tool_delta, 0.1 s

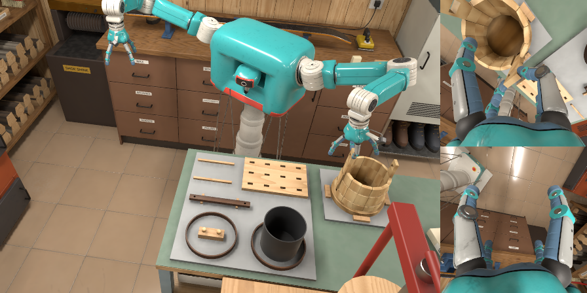R -380 770 1349, 0 100 1, -78 -1 63, 126, tips 0 -73 123, 72 0 123, 0 72 123, -72 0 123. L 502 826 869, 17 99 -4, -13 -2 -99, 24, tips 0 17 122, 75 0 122, 0 -21 123, -75 0 122. Base. Camera 1060, 3 69 73, 100 -5 0

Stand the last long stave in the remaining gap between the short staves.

R500500500 L503500505501500499485t500475483i500500500m500538472r500500500 B500500500
